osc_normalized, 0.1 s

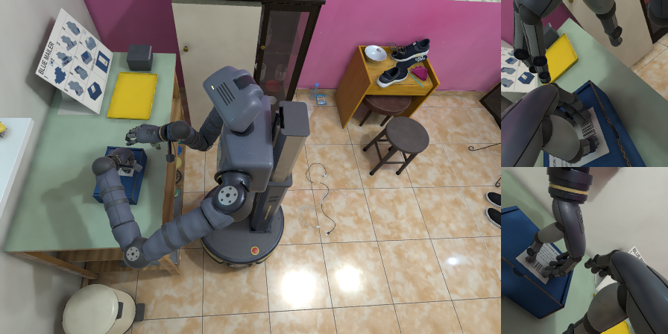R 431 -73 157, 35 -21 -91, 94 4 35, 96, tips 15 -11 123, 21 105 124, 4 105 125, -13 106 122, -28 103 103. L 492 -11 93, 3 -3 -100, 2 100 -3, 26, tips 15 -27 124, 21 -67 125, 4 -67 125, -12 -67 121, -28 -70 109. Base. Camera 88 562 1184, -8 -47 -88, -100 1 8

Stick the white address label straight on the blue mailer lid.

[0.000, 0.000, 0.000, 0.000, 0.000, 0.000, -1.00, 0.000, 0.000, 0.000, 0.000, 0.000, 0.000, 0.000, 0.000, 0.000, 0.000, 0.000, 0.000, 0.000, 0.000, 0.000, 0.000, 0.000, 0.000, 0.000, 0.000, 0.000, 0.46, 0.000, 0.000, 0.000, 0.000, 0.000, 0.000, 0.000, 0.000, 0.000, 0.000, 0.000, 0.000, 0.000, 0.000, 0.000, 0.000, 0.000, 0.000]
